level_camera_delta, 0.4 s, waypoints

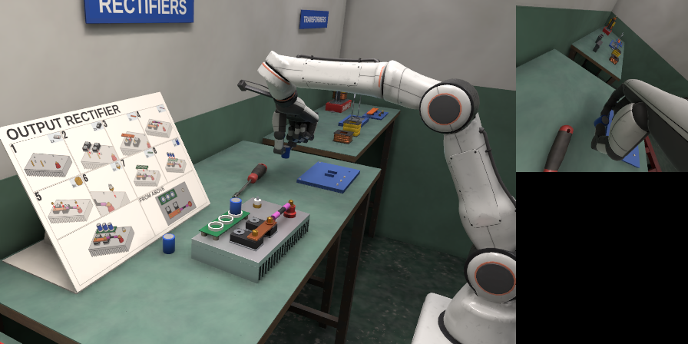R 110 407 1232, 0 100 0, 51 0 86, 7, tips 25 45 154, 25 85 156, 9 62 90, -14 59 80, -31 59 73. Base. Camera 476, 2 36 93, 100 -6 0

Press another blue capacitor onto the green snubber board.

R464470408500456500493t501510496i502490496m500502499r500503499l500500499 B500500500
